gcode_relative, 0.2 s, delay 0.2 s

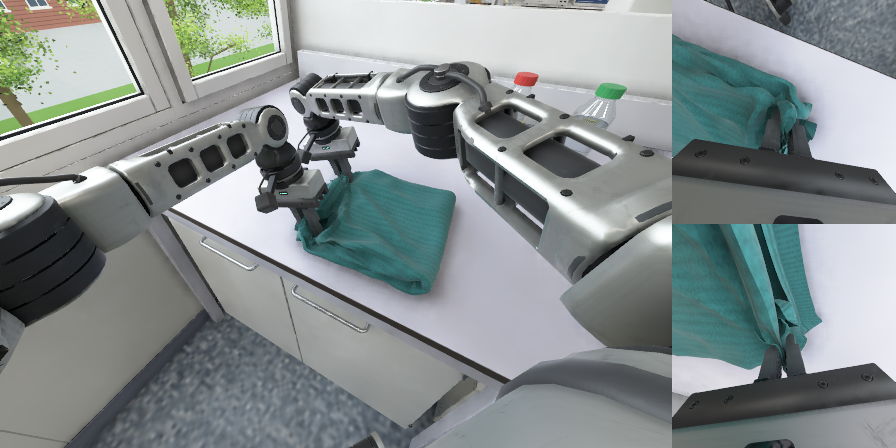R 598 -275 20, -8 -35 -93, 70 65 -31, 8. L 466 -139 19, -19 -25 -95, 69 65 -31, 10. Base. Head -24 45. Camera 113 -32 393, 65 -29 -70, -41 -91 0

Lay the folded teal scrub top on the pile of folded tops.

T1 G91 G1 X0.0 Y-0.3 Z7.0 A0.4 B-0.3 C0.2 S6.7
T2 G91 G1 X-0.2 Y-0.1 Z6.2 A0.4 B-0.7 C0.0 S5.1
